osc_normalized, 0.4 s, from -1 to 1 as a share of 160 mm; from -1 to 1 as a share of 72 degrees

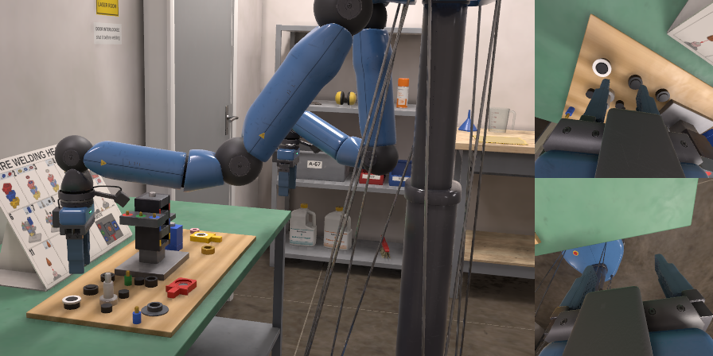R 292 -325 970, 0 0 -100, 0 -100 0, 94. L 566 390 948, 0 0 -100, 31 -95 0, 45. Base. Camera -88 1485 1395, 23 -95 -21, -97 -24 3

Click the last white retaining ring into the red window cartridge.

[0.000, 0.000, 0.000, 0.000, 0.000, 0.000, -1.00, -0.024, 0.239, -0.202, -0.002, -0.003, 0.055, 0.05, 0.000, 0.000, 0.000]
